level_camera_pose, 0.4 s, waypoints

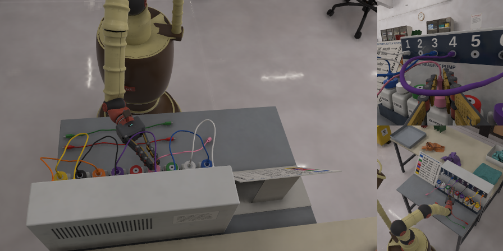R -39 1028 557, 56 -1 -83, -83 -2 -56, 14. Base. Camera 1904, 7 82 57, 100 -8 0
R490757389556499417417498444014 B500500500

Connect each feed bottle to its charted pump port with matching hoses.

R490759390556500417417498444000
